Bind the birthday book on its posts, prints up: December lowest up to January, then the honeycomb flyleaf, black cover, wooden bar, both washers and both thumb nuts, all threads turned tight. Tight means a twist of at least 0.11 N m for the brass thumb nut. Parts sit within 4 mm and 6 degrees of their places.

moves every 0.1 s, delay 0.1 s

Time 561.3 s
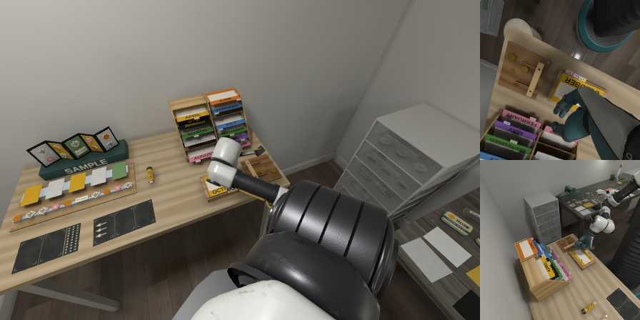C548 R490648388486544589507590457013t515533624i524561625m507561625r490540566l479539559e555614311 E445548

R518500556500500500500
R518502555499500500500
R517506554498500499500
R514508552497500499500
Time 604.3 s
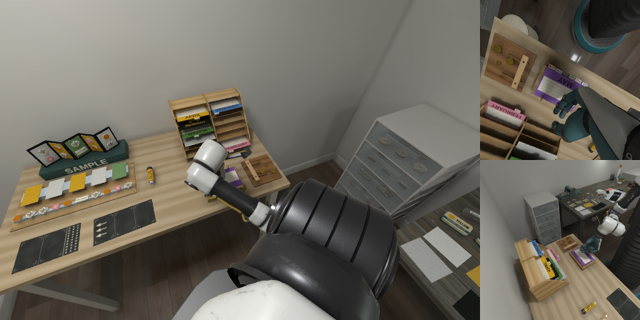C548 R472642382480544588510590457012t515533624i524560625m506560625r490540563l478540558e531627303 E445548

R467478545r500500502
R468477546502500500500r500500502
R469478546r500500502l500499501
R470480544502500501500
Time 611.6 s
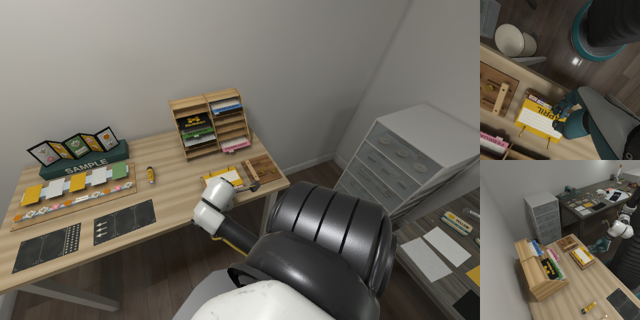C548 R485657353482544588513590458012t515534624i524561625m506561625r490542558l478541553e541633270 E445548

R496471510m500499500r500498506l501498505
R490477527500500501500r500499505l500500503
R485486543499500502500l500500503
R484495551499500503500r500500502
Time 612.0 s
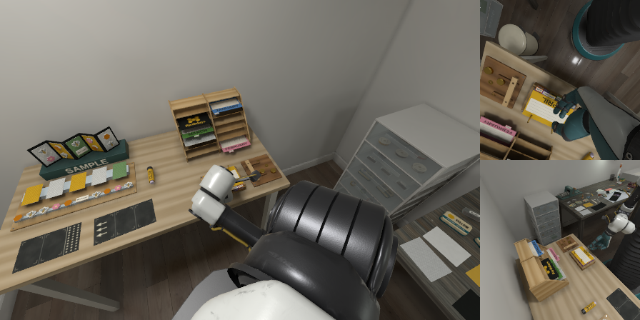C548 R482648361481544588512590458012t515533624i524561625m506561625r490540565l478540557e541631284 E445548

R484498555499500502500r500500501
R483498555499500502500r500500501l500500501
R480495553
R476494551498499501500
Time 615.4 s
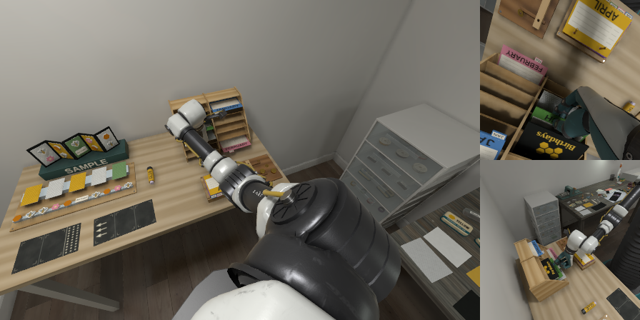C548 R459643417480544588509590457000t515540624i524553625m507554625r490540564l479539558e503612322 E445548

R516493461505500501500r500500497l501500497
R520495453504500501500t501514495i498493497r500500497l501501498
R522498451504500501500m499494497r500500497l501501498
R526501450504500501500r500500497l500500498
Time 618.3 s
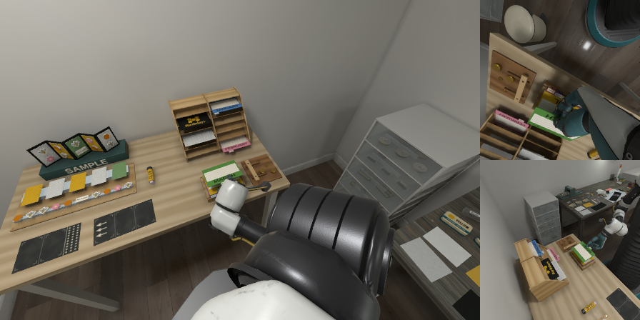C548 R489654363479524595505597476000t515541624i523553625m506554625r490543556l478542551e555628275 E445548

R498505499
R499505499
R499505500499500499500
R499504500495500498500
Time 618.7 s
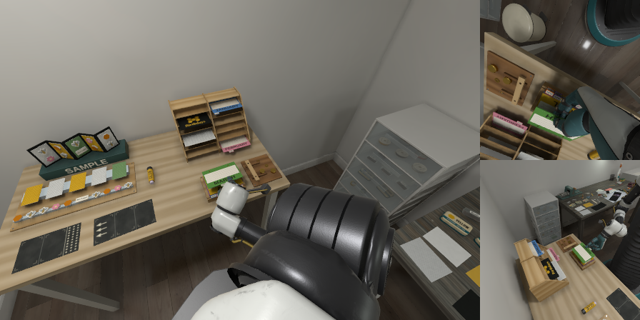C548 R489657363479524595505597476000t515541624i523553625m506554625r490543556l478542551e554628274 E445548

R498502501490500497500
R497500502486500495500
R497500503484500494500
R498499502488500496500
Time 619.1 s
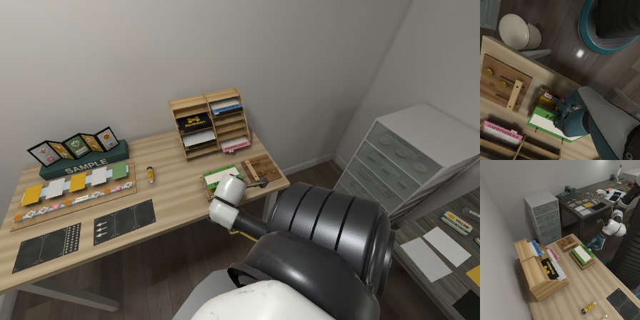C548 R489658363481541589510591461000t515541624i523553625m506554625r490543556l478542551e553627283 E445548

hold
hold
hold
hold
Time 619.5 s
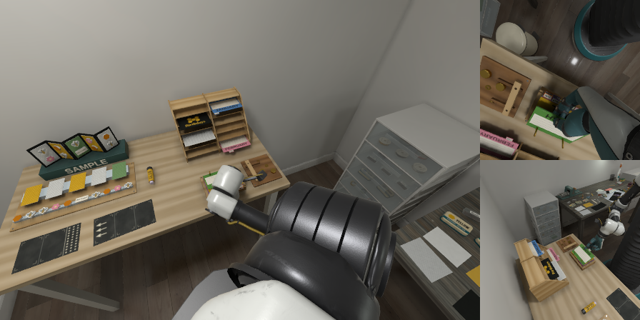C548 R489658363481545587511589456000t515541624i523553625m506554625r490543556l478542551e553627286 E445548

R499499498t502510496i499495498m499496498
R500498497t501503499i500498499m500498499
R501498493t500499500i500501500m500501500
R504497487t500497500i500504500m500503500
R507495479t500496500i500505500m500505500
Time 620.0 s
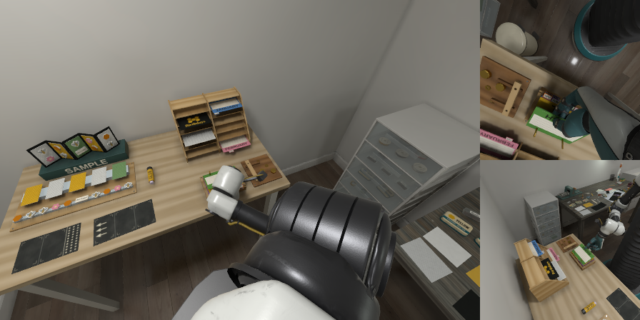C548 R489658362481545587511589456000t515539624i524554625m506555625r490543556l478542551e554627284 E445548

R508490477t500494500i500507500m500506500r500498504l500498504
R505478486t500496500i500505500m500504500l500499503
R499467501r500498507l501498506
R492471522500501500500r500500504
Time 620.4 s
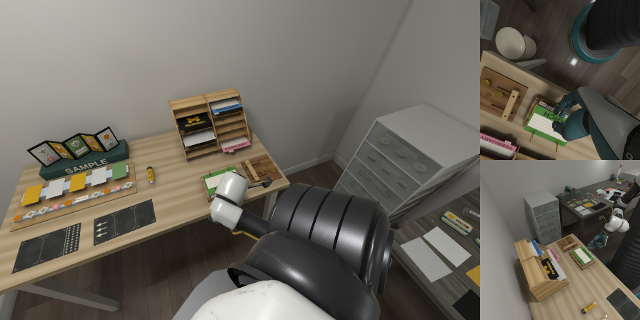C548 R492651356481545587511589456012t514534624i523561625m506561625r490541560l478540554e557625284 E445548

R488484538501502500500r500500504l500500503
R488497550501504500500r500500502l500500502
R489502556501505501500r500500502l500500502
R495503558500504501500r500500502
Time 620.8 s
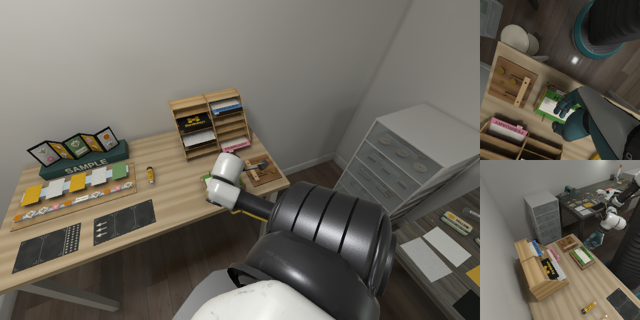C548 R489648371484544588510590457012t515534624i523561625m506561625r490541564l478540558e553621301 E445548

R502503557498503501500
R513502556496501500500r500499501
R522502555494500499500
R526502552493500499500
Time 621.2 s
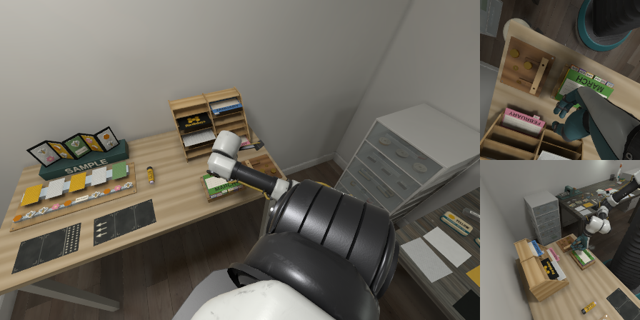C548 R491649394487547587508588453012t515534624i523561625m506561625r490540566l478540559e554610317 E445548

R524504548492500499500
R514512539493500499500
R503521528494499499500
R495531516
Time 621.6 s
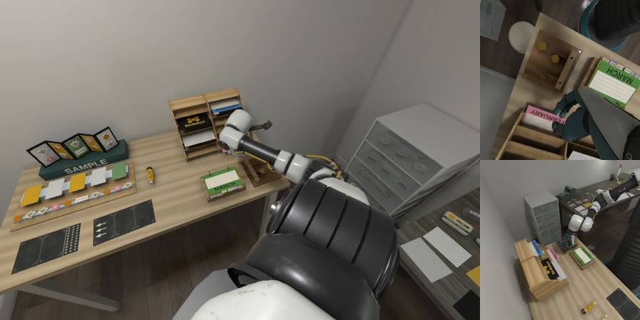C548 R499654411488556582508583444012t515534624i523561625m506561625r490540566l478540559e546607324 E445548

R493535510498500500500
R495531504500500500500
R496522502503500500500
R497512503505500500500
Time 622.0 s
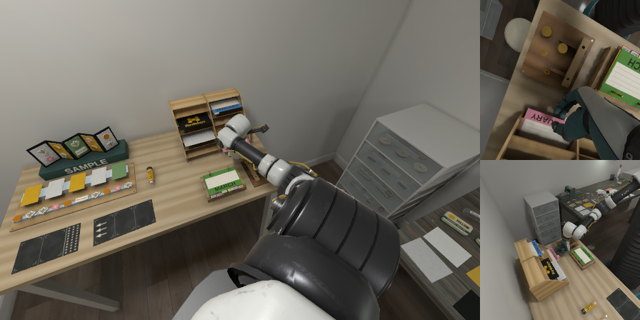C548 R498666416488558580509581442012t515534624i523561625m506561625r490540566l478540559e537613322 E445548

R496504506505500500500
R495499510505500501500
R494499512504500501500
R496498508
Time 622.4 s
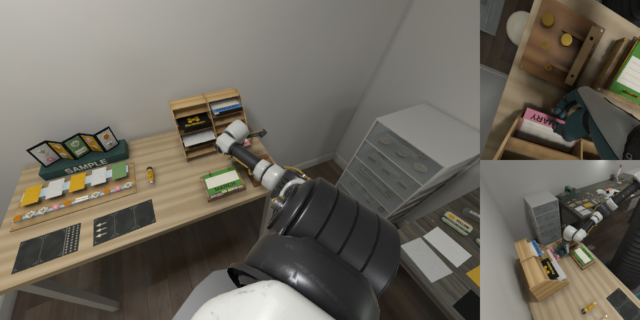C548 R496669419487553584508585448012t515534624i523561625m506561625r490540566l478540559e532614322 E445548

R498498503
hold
hold
hold
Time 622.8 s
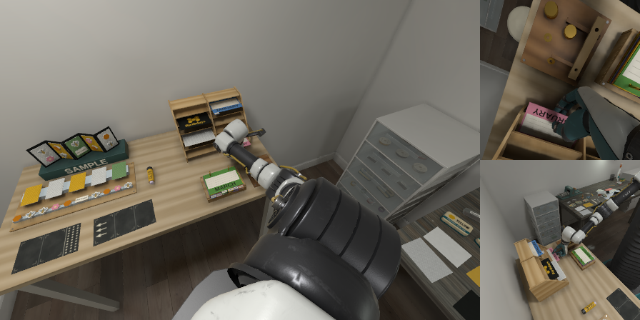C548 R495668421487552585508586449012t515534624i523561625m506561625r490540566l478540559e531614323 E445548

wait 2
R501498498
hold
R501497498
hold
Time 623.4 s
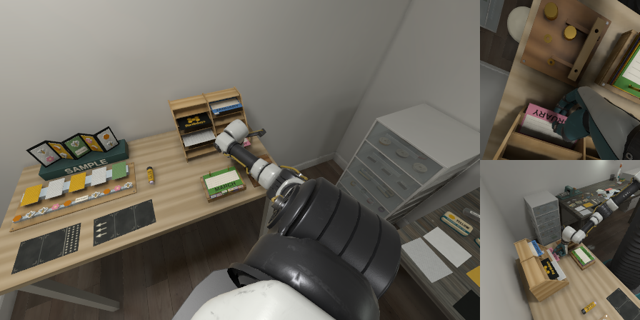C548 R495668421487552585508586449012t515534624i523561625m506561625r490540566l478540559e532614322 E445548

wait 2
Rt500504500i500496500m500496500
R500498500
R500497500t500504500i500495500m500496500
R499496499t500504500i500495500m500496500
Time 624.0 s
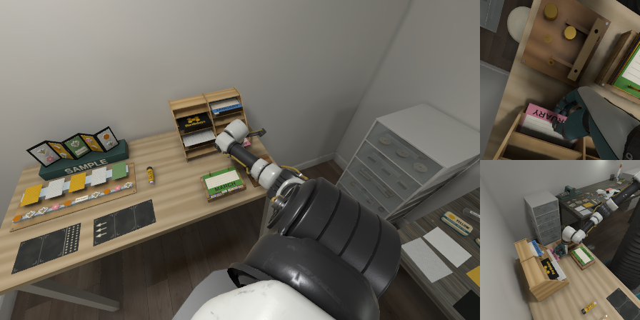C548 R496668421487552585508586449006t515537624i523558625m506557625r490540566l478540559e531613323 E445548

R499495498t500504500i500495500m500496500
R500494497t500504500i500495500m500496500
R503489494497500499500t501502499i500499499m500499499
R505484489495500499500t501508497i499497498m500498498r500500498l501500499
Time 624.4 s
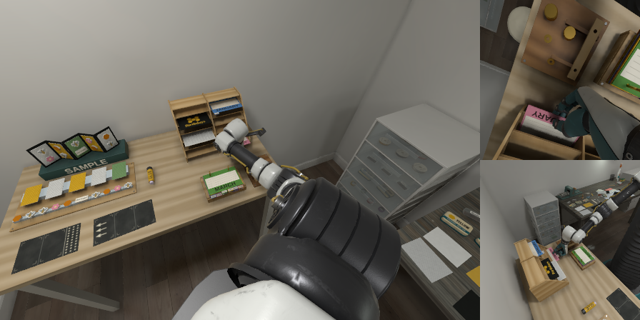C548 R495667421487552585508586449001t515538625i524554626m506554626r490540566l478540559e533613323 E445548

R508480481494500499500t502514494i498495497m500496497r500500497l501500497
R512480472495500499500t502514495i498494498m499494498
R516478465498500500500m499494497r500500497
R516476460501500501500t501511496r500500497l500500498
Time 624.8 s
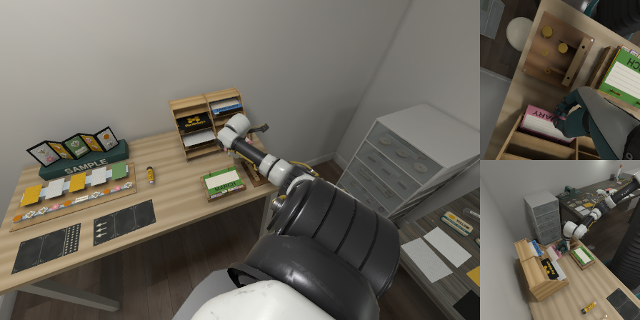C548 R499660413488558581509582443000t515541624i523553625m506554625r490540563l479540556e548608323 E445548

R508472459504501501500t501512496l500500498
R495469461506503501500m500495498r500500497l500501498
R477473465507505501500
R465479467507505501500r500501497l500501498
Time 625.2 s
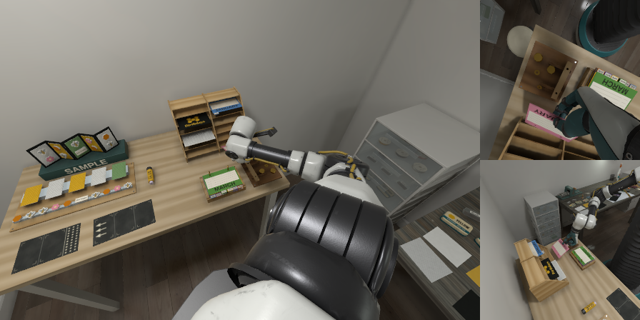C548 R500649398489552584507585448000t515541624i523553625m506553624r490540560l479540554e562599322 E445548

R461490463510501502500
R466498458515496502500
R475504453517495501500r500501499l500501498
R484506452515496499500
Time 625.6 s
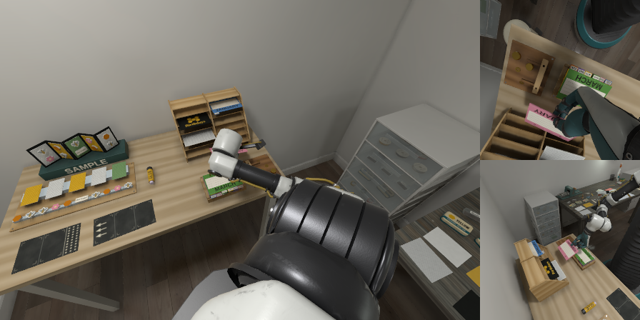C548 R488646383488539591505592462000t515541624i523553625m506553624r490541558l478541552e551622302 E445548

R491510452512498498500
R496514455510499498500r499501499
R501512464
R504508475
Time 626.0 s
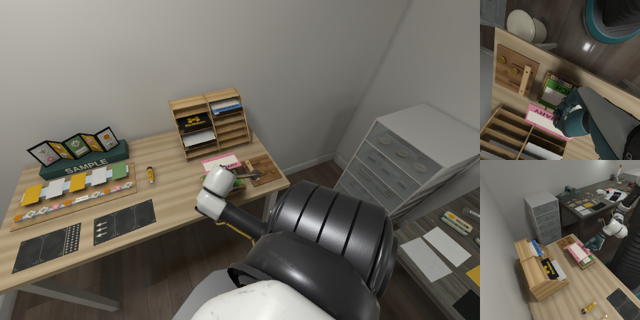C548 R484650366486525596507597476000t515541624i523553625m506553624r490542557l478542551e543632274 E445548

R504503488
hold
hold
hold
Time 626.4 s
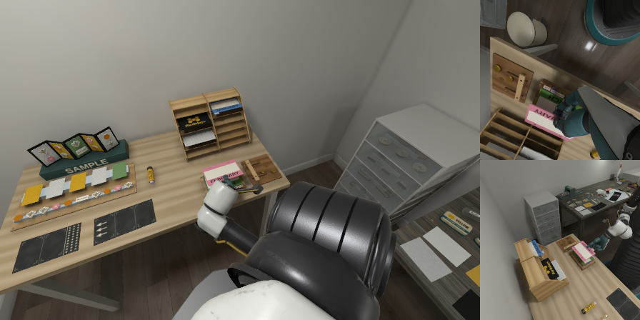C548 R486652361486524596507597477000t515541624i523553625m506553624r490542556l478542551e543632270 E445548

R499498499
R499500498
R498503499
R498505499501500500500
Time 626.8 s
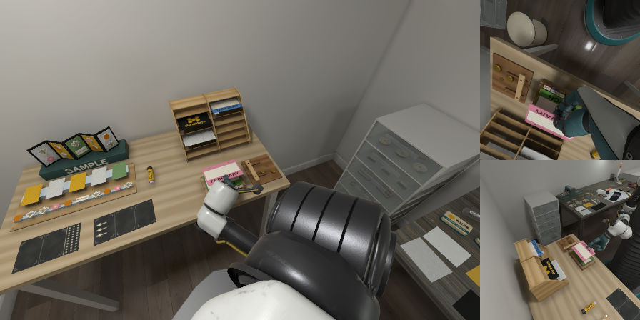C548 R486652361486524596507597477000t515541624i523553625m506553624r490542556l478542551e543632270 E445548

R498505500
R498506499
R498506499500499500500
R499505499
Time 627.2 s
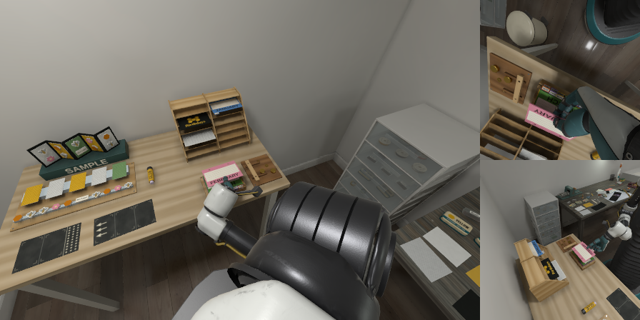C548 R485654361486523596507597478000t515541624i523553625m506553624r490542556l478542551e543632269 E445548

R499505499
R499504500497500499500
R498503501493500497500
R498501502488500495500
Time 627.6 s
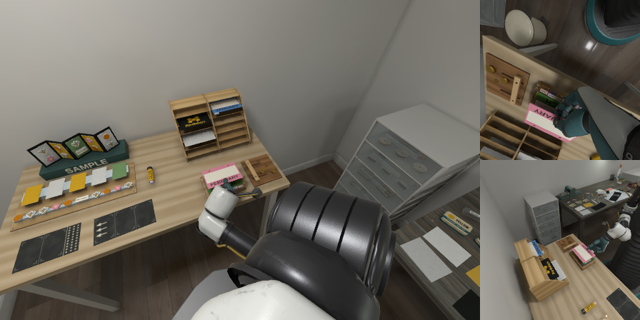C548 R485657361485526596508597475000t515541624i523553625m506553624r490542556l478542551e543632270 E445548

R498500503484500493500
R498498502486500494500
R498498501
Rt500512495m500496498r500501499
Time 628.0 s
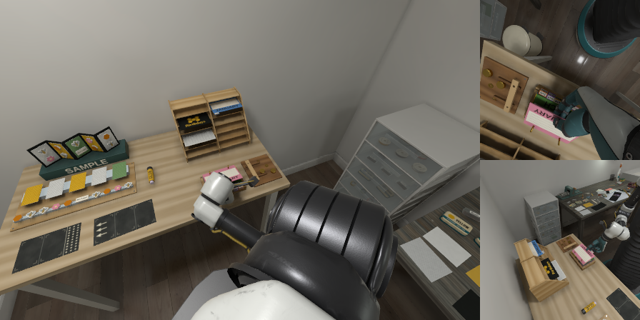C548 R485658362488543589515590459000t515541624i523553625m506553624r490542556l478542551e540632279 E445548

hold
hold
R500498498t500506498i500497499m499498499
R500498497t500500501i500500501m499500500r500499500
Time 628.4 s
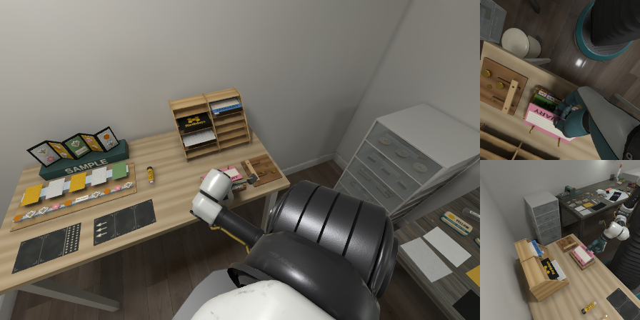C548 R485658362488544589515590458000t515541624i523553625m506554624r490543556l478542551e540632279 E445548

R502498493t500498500i500502500m500502500
R503497489t500496500i500504500m501504500
R505490484t500495499i500506499m501506500r500499502l500499501
R505482484t500495500i500506500r500499503l501498505
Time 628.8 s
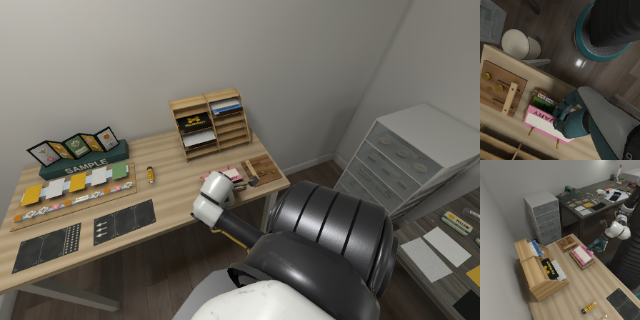C548 R487657358488544589515590458006t514537624i523557625m507558625r490542556l478542551e541632276 E445548

R501472496i500503500r500499507l500499504
R496468513l501498504
R494474532499501502500m499500501r500499504l501499504
R497485544499502504500r500500502l501499504
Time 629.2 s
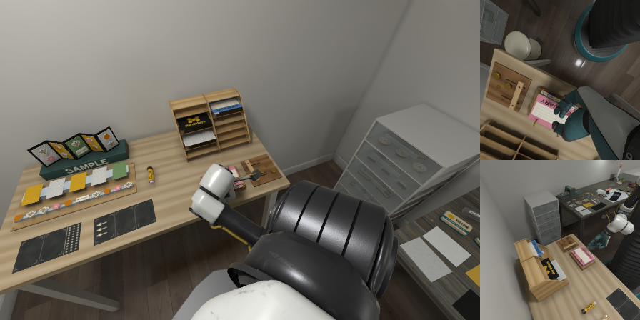C548 R486646362488544589514590458012t514533624i523560625m507560625r490540563l479539556e542631285 E445548

R502492553499502505500r500500502
R504494555499502506500r500500502
R504491556r500500502l500500501
R502489554
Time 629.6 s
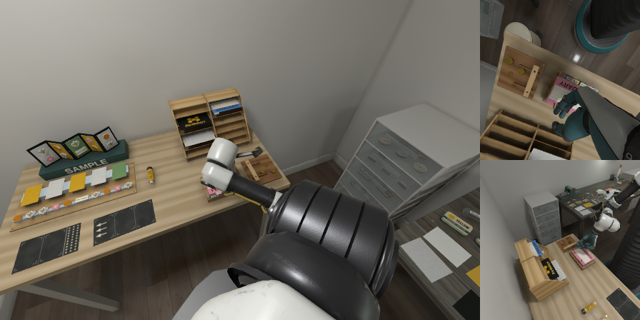C548 R488644383487544589507590457012t514533624i523560625m506560626r490540565l479539559e552617309 E445548

R501487554
R501486554
R501485554
R502484554
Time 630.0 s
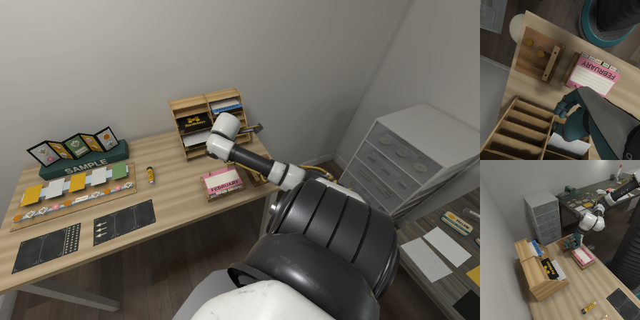C548 R489639407487544589507590456012t514533624i523560625m506560626r490540566l479539560e547609322 E445548

R504480553501500500500
R505478551502500500500
R503479549503500501500
R500483545
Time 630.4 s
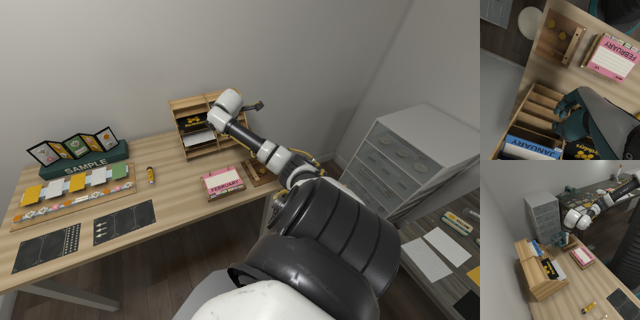C548 R490631428487542590506591458012t514533624i523560625m506560626r490540566l479539560e536604330 E445548

R495491539498500500500
R490498533495500498500
R487502525495499498500
R488501519
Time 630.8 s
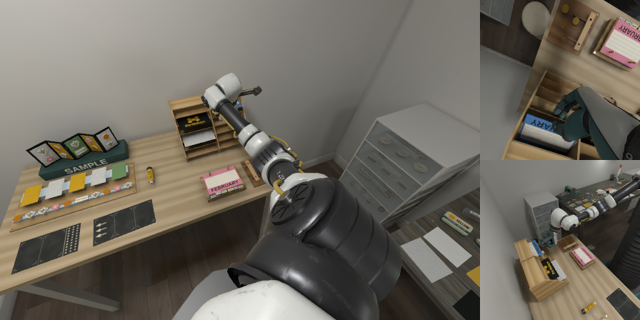C548 R488631440487547587507588454012t514533624i523560625m506560626r490540566l479539560e516598336 E445548

R492499513
R494498509500500500500
R497498504
hold
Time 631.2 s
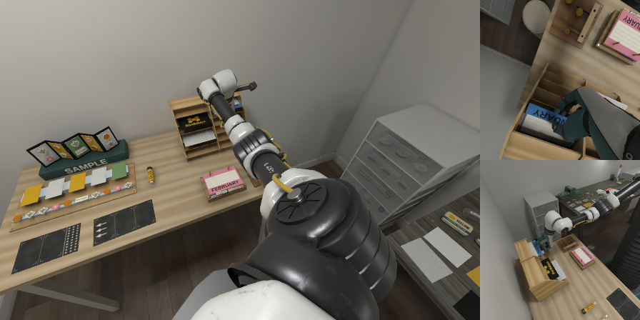C548 R485631445487547587507588453012t514533624i523560625m506560626r490540566l479539560e508592339 E445548

hold
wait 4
R501497497
hold
hold
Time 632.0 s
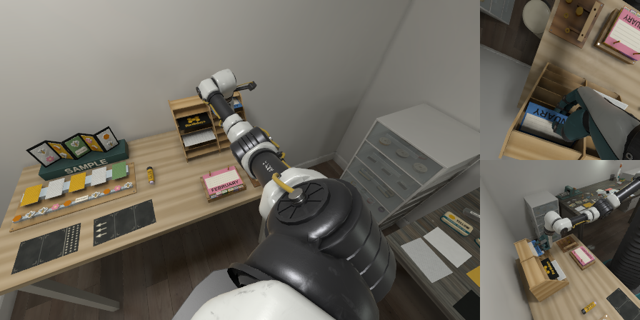C548 R485631445487547587507588453012t514533624i523560625m506560626r490540566l479539560e508592339 E445548

hold
Rt501505500i501495500m500494500
R500497498
R500496498i500494500m500494500
R501496497t500504500i500494500m500494499
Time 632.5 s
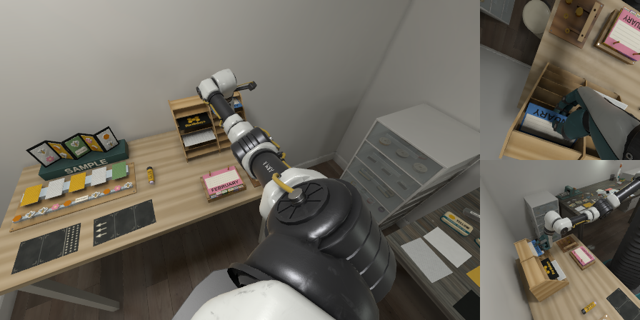C548 R485631445487548587507588453002t515538624i524555626m506555626r490540566l479539560e508592339 E445548

R502495497501500500500t500504500i500495500
R503495495t500502499i499498499m500498499
R505493489503500501500t501508497i498497498m500497498r500500498l500500499
R509492480505500501500t501513495i498495497m500495497r500500497l501500497
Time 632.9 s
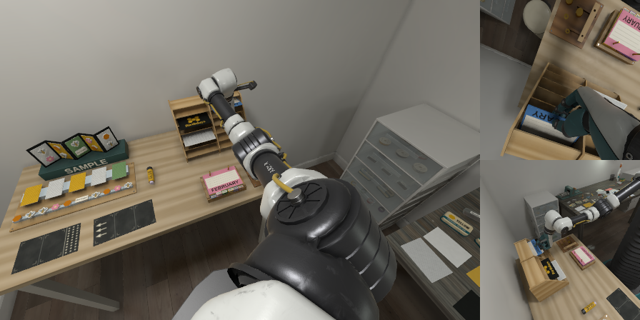C548 R486630444487547587507588454000t515538625i524553626m506553626r490540566l479539560e511595338 E445548

R514492469505500501500t502514495m500494497
R516494462504500501500i499494498m499493497r500500497l501501497
R515496456504501501500r500500497l501500497
R512499453504501501500l500500498
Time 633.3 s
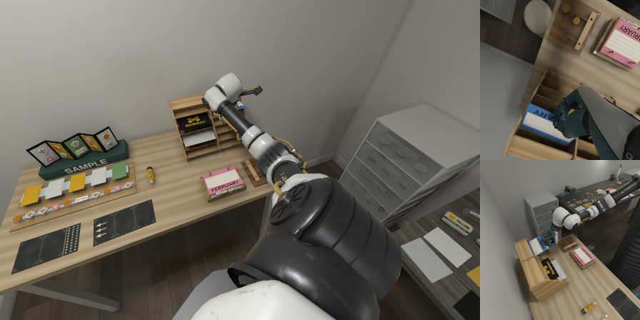C548 R491627433487541590506591460000t515540624i523552625m506552625r490540562l479539556e535602332 E445548

R496507453504503501500r500500497l500500498
R478514456505505501500
R471519455504505500500t501513495r500501497l500501498
R478518453502502500500
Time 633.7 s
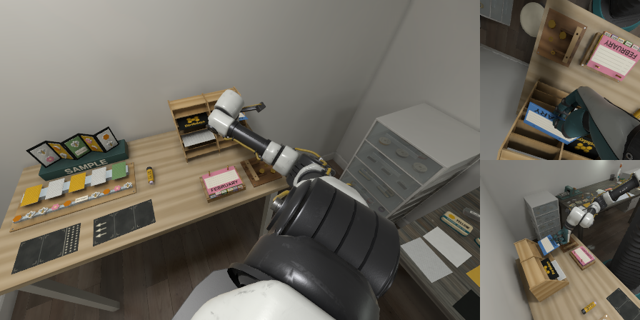C548 R487631415490535593503594465000t515539624i523552625m506552625r490540559l479540554e539611323 E445548

R490517449501499500500
R498517446501497500500r500501499l500501499
R501517444501496500500
R501517444501496500500
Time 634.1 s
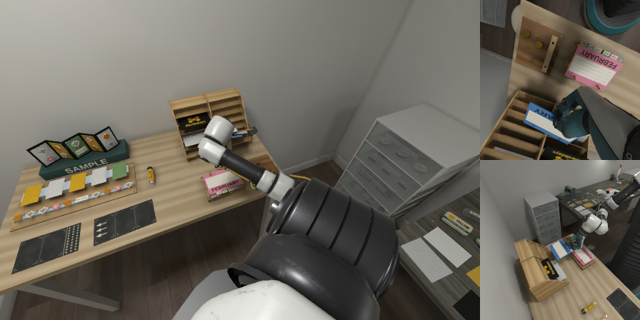C548 R484638395489533594504594467000t515540624i523552625m506552625r490541557l478541552e545619310 E445548

R499518445503497500500r499501499l500501499
R498520448505498499500
R498519452506499498500
R500518457507499498500
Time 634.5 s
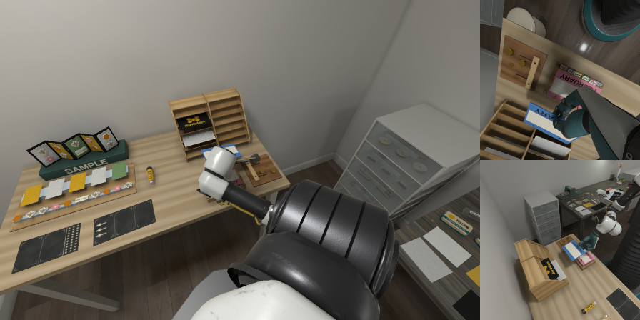C548 R484646374486529595506596471000t515540624i523552625m506552625r490542556l478542551e544629287 E445548

R503514464506500499500
R506509473
R504504484
hold
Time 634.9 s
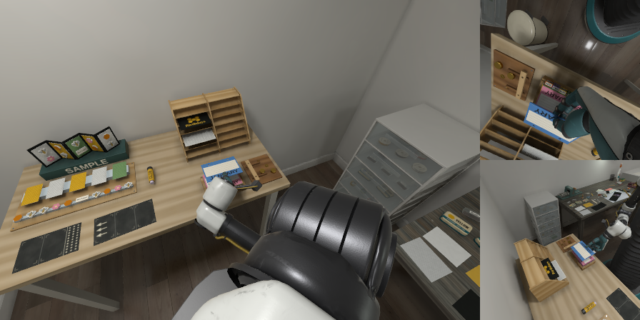C548 R486651362486523596507597477000t515540624i523552625m506552625r490542556l478542551e544632271 E445548

R499500499
R499499500
hold
hold
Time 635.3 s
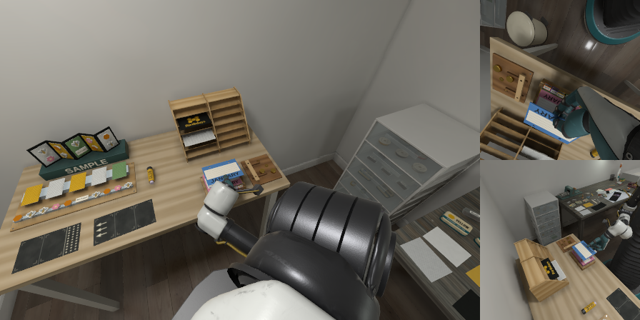C548 R486651361486523596507597477000t515540624i523552625m506552625r490542556l478542551e544632270 E445548

hold
R498500500
R497500501
hold
hold
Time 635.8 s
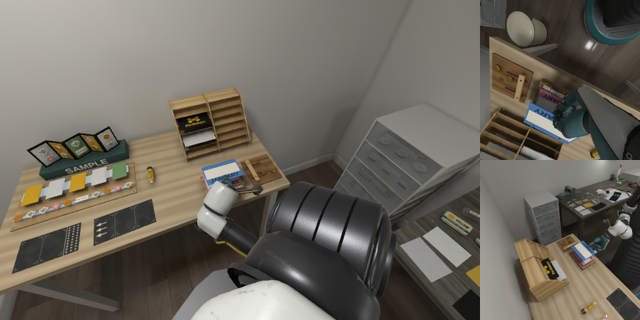C548 R486652361486523596507597477000t515540624i523552625m506552625r490542556l478542551e543632270 E445548

hold
R499501500498499498500
R499504500496499497500
R499505501496499497500
R498506500497499498500
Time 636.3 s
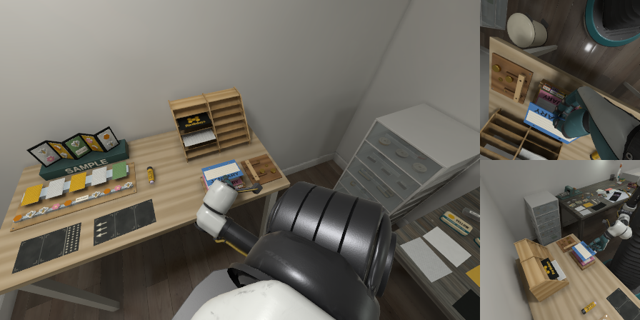C548 R486653362486527595510596474000t515540624i523552625m506552625r490542556l478542551e543632272 E445548

R498506500
R499506499
R499505499t500513495i499495498m500495497r500501499
R499505499
